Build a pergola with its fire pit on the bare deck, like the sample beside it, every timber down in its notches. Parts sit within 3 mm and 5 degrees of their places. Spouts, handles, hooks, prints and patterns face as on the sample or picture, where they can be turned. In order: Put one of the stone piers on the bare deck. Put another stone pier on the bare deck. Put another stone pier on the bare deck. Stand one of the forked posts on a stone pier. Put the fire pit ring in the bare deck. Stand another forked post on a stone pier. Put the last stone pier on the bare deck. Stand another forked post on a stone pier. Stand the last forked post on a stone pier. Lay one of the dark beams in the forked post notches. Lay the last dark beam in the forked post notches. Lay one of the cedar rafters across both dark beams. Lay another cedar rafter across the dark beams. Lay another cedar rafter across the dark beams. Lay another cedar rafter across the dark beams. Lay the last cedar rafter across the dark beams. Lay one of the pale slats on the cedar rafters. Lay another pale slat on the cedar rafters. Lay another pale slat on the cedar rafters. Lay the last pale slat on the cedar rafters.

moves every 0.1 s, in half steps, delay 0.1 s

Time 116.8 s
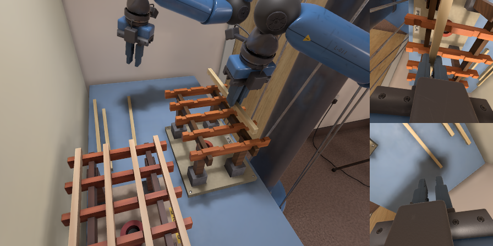C542 R460584409484599504404484520018e541544441 L537581362493598518405499470010e615538336

R461538421500466504500 L534530496500500500500
R458554427500466504500 L512522498
R458566433498466506500
R462578444498470506500
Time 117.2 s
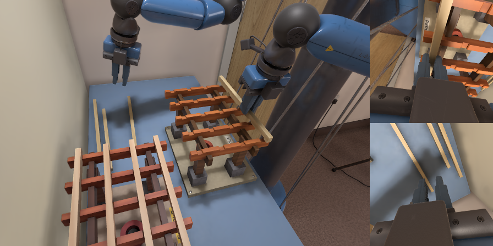C542 R452594392480598500402480494018e532543435 L544585361493598518405499470010e626533332

R466586456498472506500
R470590468498474506500
R473588476499478504500
R478574485497484503500
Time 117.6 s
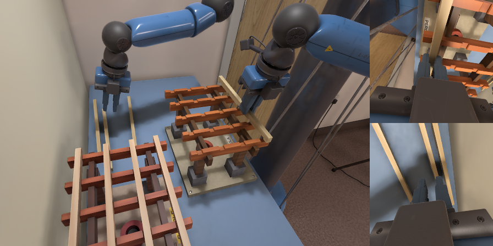C542 R444613383477597495406477474018e524540429 L544585361493598518405499470010e626533333

R483556493497488503500
R492530499
hold
R502500501500500500500
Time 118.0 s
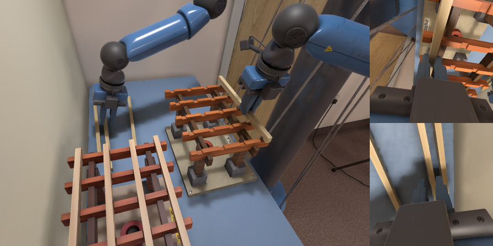C542 R441623381477597492409475468018e518537426 L544585361493598518405499470010e626533333

hold
hold
L500500500499500502500
L499504502
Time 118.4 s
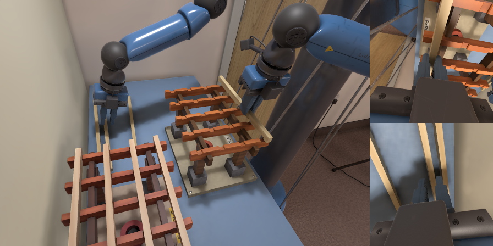C542 R441623381477597492409475467018e518537426 L544585361493598518405498470010e626533333

L499508502499500502500
L500508500
L500510500
L500510500
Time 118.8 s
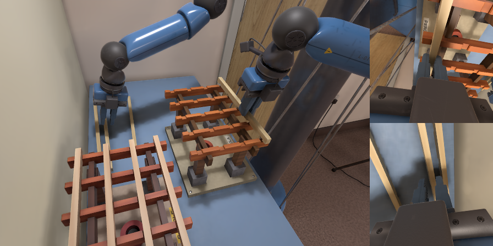C542 R441623381477597492409475468018e518537426 L544587361492598518405497470010e626532332

L500510500
L500512500
L500510500
L500506500
